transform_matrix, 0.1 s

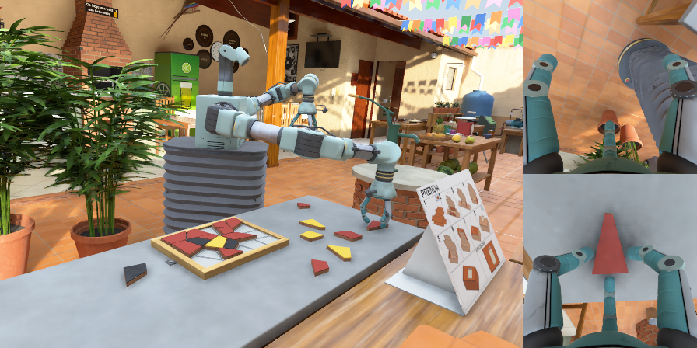R 640 -309 22, 0 0 -100, -28 96 0, 53, tips 0 -34 147, 30 17 147, -30 17 147. L 391 281 253, 0 -1 -100, 26 -97 1, 142, tips 0 82 147, 71 -41 147, -71 -41 147. Base. Camera 287 -1550 454, -5 97 -23, 100 7 6
right matrix: -0.960 -0.281 -0.001 0.640 -0.281 0.960 -0.004 -0.309 0.002 -0.004 -1.000 0.022; gripper: 0.053; thumb: 0.000 -0.034 0.147; index: 0.030 0.017 0.147; middle: -0.030 0.017 0.147
left matrix: 0.965 0.261 0.000 0.391 0.261 -0.965 -0.005 0.281 -0.001 0.005 -1.000 0.253; gripper: 0.142; thumb: 0.000 0.082 0.147; index: 0.071 -0.041 0.147; middle: -0.071 -0.041 0.147
base: 0.000 0.000 0.000

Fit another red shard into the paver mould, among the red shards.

right matrix: -0.960 -0.281 0.001 0.640 -0.281 0.960 -0.005 -0.309 0.000 -0.005 -1.000 0.016; gripper: 0.043; thumb: 0.000 -0.030 0.147; index: 0.026 0.016 0.147; middle: -0.025 0.014 0.147
left matrix: 0.965 0.261 0.002 0.390 0.261 -0.965 -0.005 0.281 0.000 0.006 -1.000 0.253
